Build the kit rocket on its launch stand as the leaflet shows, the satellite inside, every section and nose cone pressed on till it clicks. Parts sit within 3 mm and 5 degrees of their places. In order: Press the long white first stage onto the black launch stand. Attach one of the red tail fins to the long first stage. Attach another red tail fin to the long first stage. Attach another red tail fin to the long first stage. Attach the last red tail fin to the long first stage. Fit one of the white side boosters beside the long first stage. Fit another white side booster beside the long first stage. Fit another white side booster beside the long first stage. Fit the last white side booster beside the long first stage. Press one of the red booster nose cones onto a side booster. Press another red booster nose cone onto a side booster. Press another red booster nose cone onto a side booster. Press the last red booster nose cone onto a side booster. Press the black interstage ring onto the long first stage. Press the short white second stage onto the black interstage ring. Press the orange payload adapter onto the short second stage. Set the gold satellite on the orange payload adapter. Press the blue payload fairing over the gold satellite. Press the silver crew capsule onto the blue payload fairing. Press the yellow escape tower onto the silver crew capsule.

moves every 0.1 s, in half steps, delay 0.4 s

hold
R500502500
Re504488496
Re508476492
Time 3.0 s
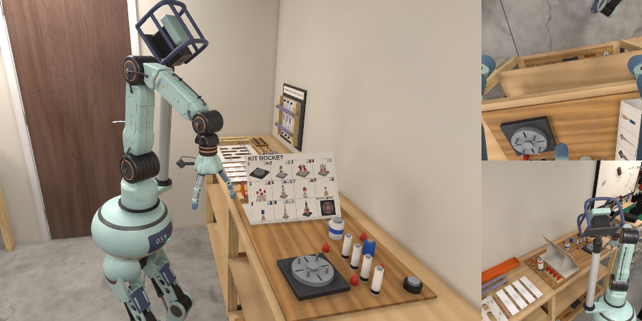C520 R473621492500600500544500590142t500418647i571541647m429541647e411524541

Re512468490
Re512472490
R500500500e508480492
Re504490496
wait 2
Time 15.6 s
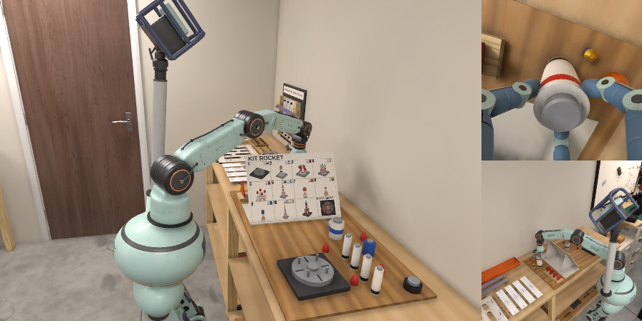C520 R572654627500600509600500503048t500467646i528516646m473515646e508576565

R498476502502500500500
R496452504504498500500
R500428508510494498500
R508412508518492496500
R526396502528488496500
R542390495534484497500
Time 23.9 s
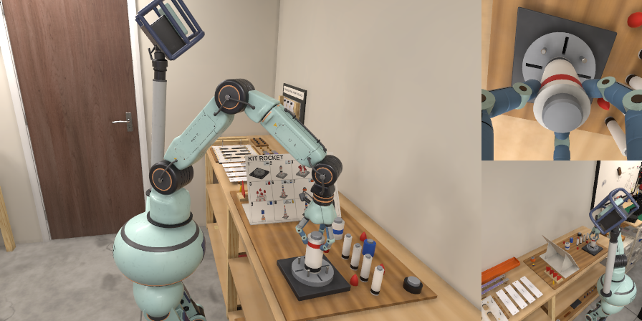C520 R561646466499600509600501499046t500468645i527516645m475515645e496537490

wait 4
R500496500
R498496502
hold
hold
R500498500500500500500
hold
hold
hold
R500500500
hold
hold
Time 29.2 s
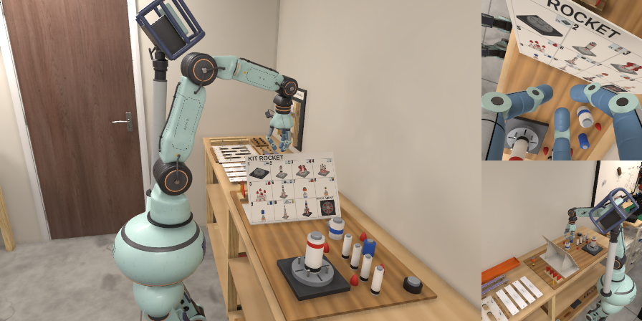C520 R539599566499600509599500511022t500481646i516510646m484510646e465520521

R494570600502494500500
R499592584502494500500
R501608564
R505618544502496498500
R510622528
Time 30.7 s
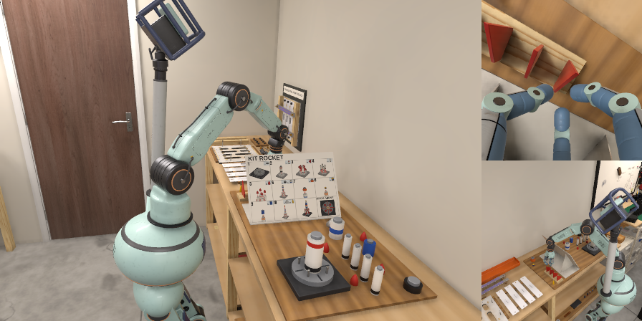C520 R541657615497599510597500523022t500481647i516510646m484510646e492548556

R500502498
R502512494
R504522492
R504532494
R502540498t500501500
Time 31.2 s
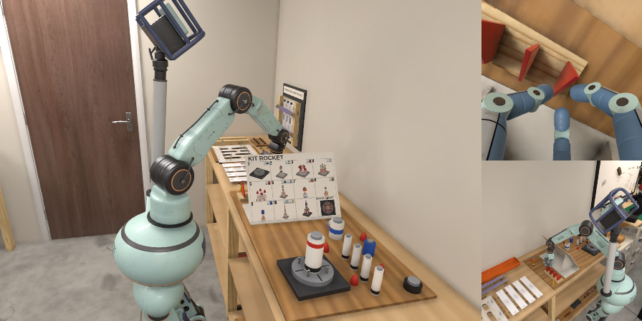C520 R542661615498599510597500523022t500481647i516510646m484510646e494549557

R500536500t500507497i492495496m507495496
R502526500t500502499i498499500m502499500
R500516498t500509496i489494495m510494495
Rt500516492i482489488m518489488
Rt500502499i496498498m503498498
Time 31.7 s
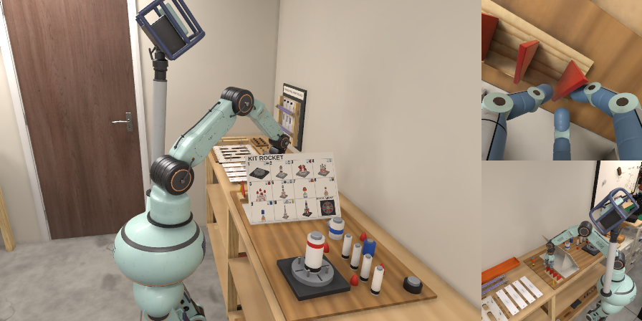C520 R542667614497599510597500523022t500481647i516510646m484510646e496552559

Rt500507497i495495497m505495497
Rt500515492i487490491m514490491
Rt500520488i481487485m519487485
hold
Rt500520487i479487483m520487483
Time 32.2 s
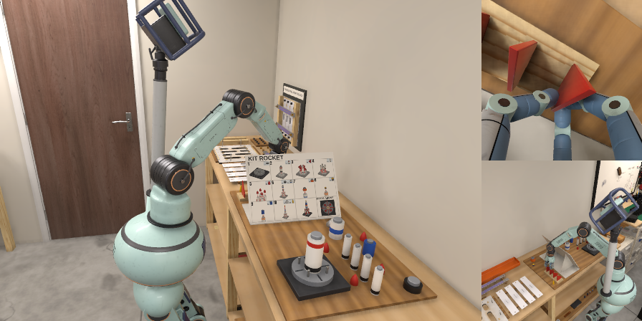C520 R542671613497599510597500523003t500488644i506505642m493505642e497554559

Rt500520488
hold
R500496500
R500476500
R500454502
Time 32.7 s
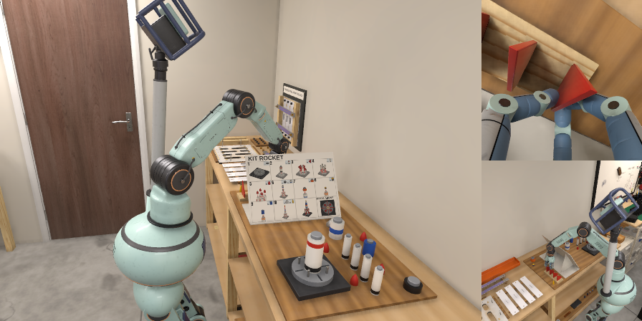C520 R543671613498599510597500523001t500489644i505505642m494505642e497554559

R502430510502506500500
R508412520504512502500
R522398528506514506500
R539392531508516508500
R554392523508516510500
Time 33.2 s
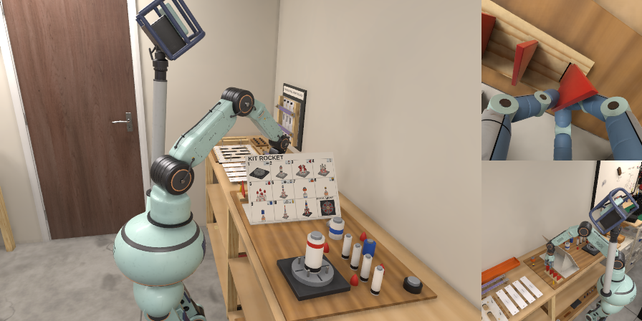C520 R543666614498599510597500523001t500489644i505505642m495505642e495552558

R560392513506516512500
R562392497506516516500
R562394477506516518500
R557398455506514522500
R547406435504512524500
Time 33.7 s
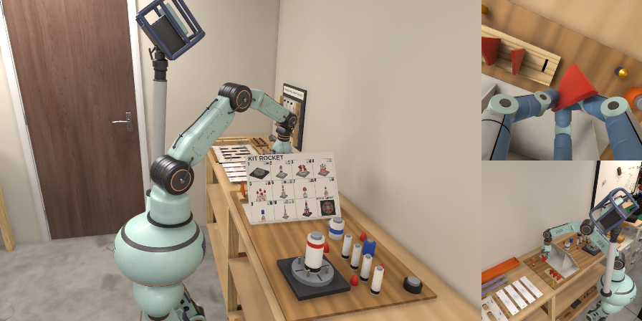C520 R550639621494599516599504510001t500490644i505505642m495505642e494548555

R535422415500512528500
R522438396498512530500
R504462384496512530500
R486482376494512528500
R470504377494512526500
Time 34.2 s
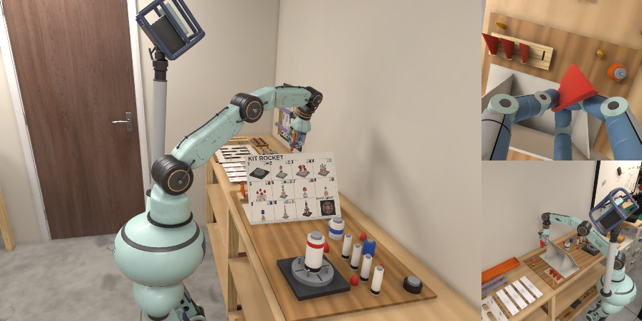C520 R565610613479595522597522496001t500490644i505505642m494505642e506558552

R460522383492512524500
R452538389490512520500
R448546395488512518500
R442554401488512514500
R438560409488512512500
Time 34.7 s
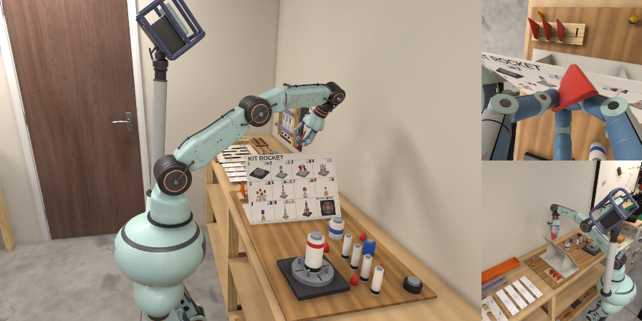C520 R565601583459588522588545484001t500490644i505505642m494505642e511555537

R435564415486512510500
R435568417484514506500
R435570419484514504500
R433572421484516502500
R433572419484518500500
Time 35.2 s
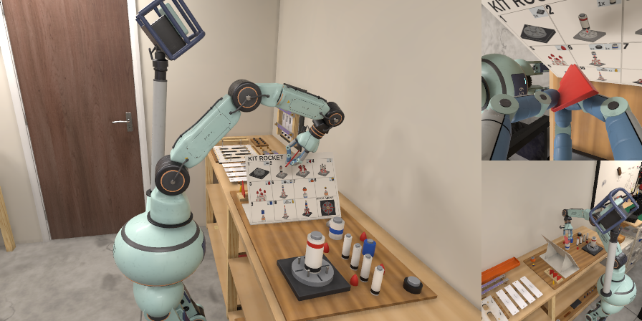C520 R550614554448583519577556469001t500490644i505505642m494505642e501540524

R437570419484520496500
R441570415482522492500
R446568409480526488500
R456562401480528482500
R470554391482530478500
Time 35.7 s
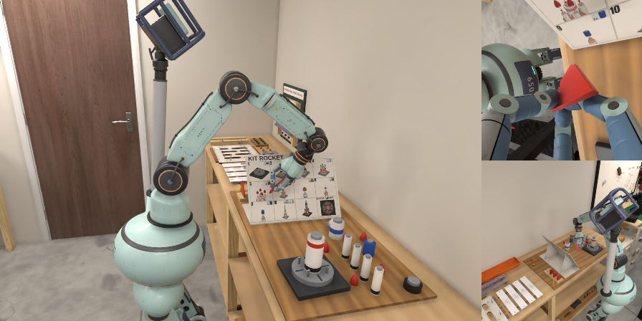C520 R532633531448584516569552450001t500490644i505505642m494505642e493533515

R490542386484532474500
R506534380485532470500
R524524378485532468500
R540514383487530468500
R554506389487528468500
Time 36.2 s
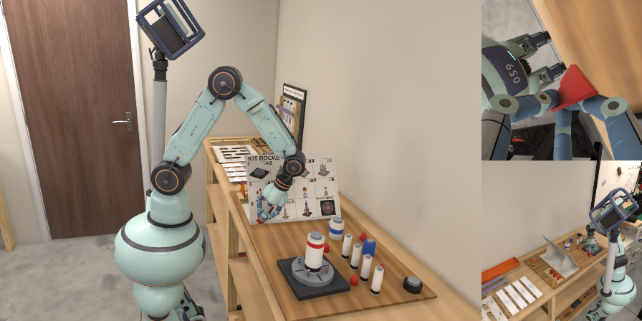C520 R520651505464592514559534427001t500490644i505505642m494505642e487529506

R560502399489526470500
R563500417490522476500
R561504441492516482500
R551514467496512488500
R534522487498506492500
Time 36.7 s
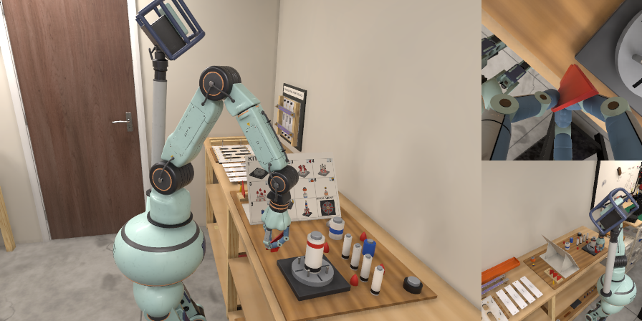C520 R529657474495599510541511410001t500490644i505505642m494505642e484528494

R518516496498502496500
hold
hold
hold
hold
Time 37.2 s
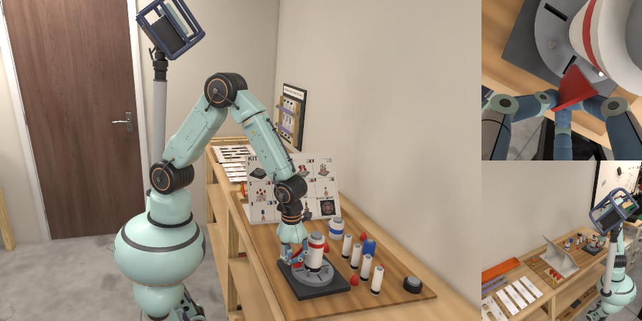C520 R543660460511599505529502404001t500490644i505505642m494505642e489533488

R502502504
R504504506500498500500
R502506504
R500510502
R500512500
R500512500
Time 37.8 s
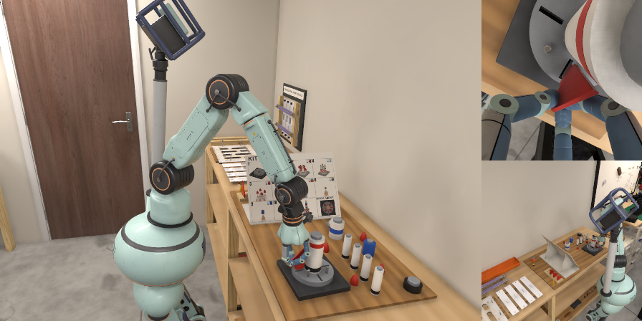C520 R544661461511599504528501404001t500490644i505505642m494505642e489533488

R500512500
R500512500
R500510500
R500510500
R500510500
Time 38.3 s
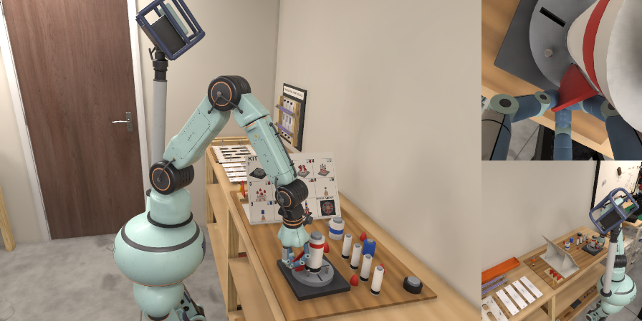C520 R544664461511599505529501404001t500490644i505505642m494505642e491534487

hold
R500502500
hold
hold
Rt500513493i486490490m514491490
